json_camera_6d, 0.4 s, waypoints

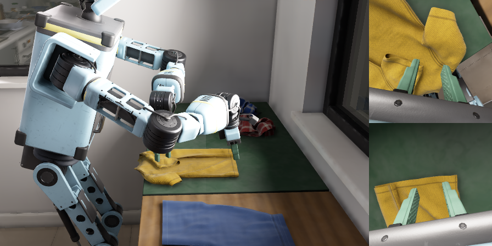R 183 107 1456, 21 83 51, 4 52 -85, 40. L -78 118 1435, 0 92 38, -77 24 -59, 38. Base. Camera 1533, 0 -93 -38
{"right": {"position": [0.183, 0.107, 1.456], "rotation": [0.977, -0.198, -0.073, 0.041, 0.517, -0.855], "gripper": 0.040}, "left": {"position": [-0.078, 0.118, 1.435], "rotation": [0.634, 0.297, -0.714, -0.773, 0.242, -0.586], "gripper": 0.038}, "base": [0.000, 0.000, 0.000]}

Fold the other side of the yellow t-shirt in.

{"right": {"position": [0.182, 0.123, 1.438], "rotation": [0.979, -0.195, -0.052, 0.042, 0.448, -0.893], "gripper": 0.040}, "left": {"position": [-0.079, 0.129, 1.410], "rotation": [0.904, 0.150, -0.401, -0.428, 0.290, -0.856], "gripper": 0.041}, "base": [0.000, 0.000, 0.000]}
